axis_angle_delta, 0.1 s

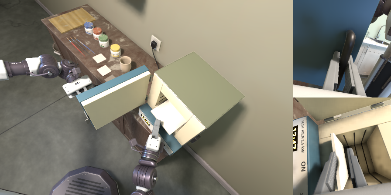R 463 -360 180, 100 -6 -5, 5 0 100, 24. L 445 -76 230, -65 -76 0, -76 65 0, 13. Camera 199 -294 798, 51 1 -86, 19 -98 11

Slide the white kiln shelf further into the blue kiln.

right position: 1.3 -0.9 0.2; rotation: 0.05 1.00 0.02 0.5
left position: 0.1 0.3 -0.1; rotation: 0.06 -0.01 1.00 1.1; gripper: 0.0
